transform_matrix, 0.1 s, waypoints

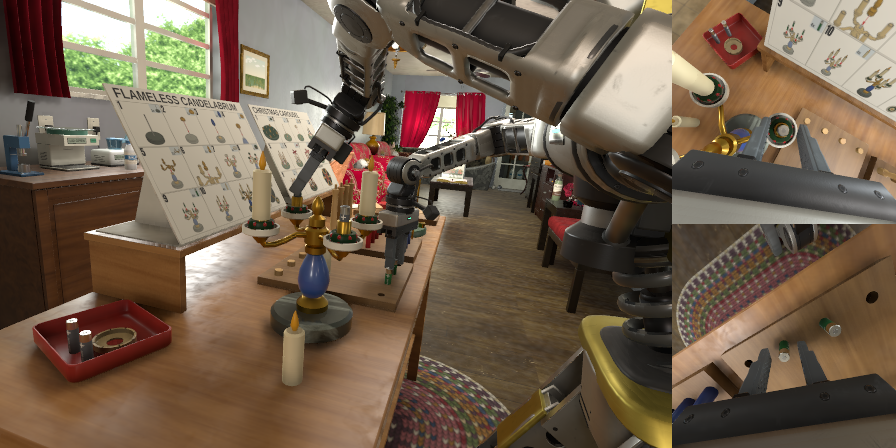R 354 -295 49, 0 0 -100, 26 97 0, 38. L 505 -82 231, 47 17 -87, 34 -94 0, 38. Base. Camera 186 566 340, 34 -91 -24, -93 -36 7
right matrix: -0.966 0.259 -0.004 0.354 0.259 0.966 0.000 -0.295 0.004 -0.001 -1.000 0.049; gripper: 0.038
left matrix: 0.813 0.344 0.469 0.505 0.297 -0.939 0.173 -0.082 0.500 -0.001 -0.866 0.231; gripper: 0.038
base: 0.000 0.000 0.000

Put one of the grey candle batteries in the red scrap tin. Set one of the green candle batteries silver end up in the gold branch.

right matrix: -0.969 0.245 -0.003 0.354 0.245 0.969 0.001 -0.295 0.003 0.000 -1.000 0.048
left matrix: 0.813 0.346 0.468 0.504 0.301 -0.938 0.171 -0.082 0.499 0.002 -0.867 0.229
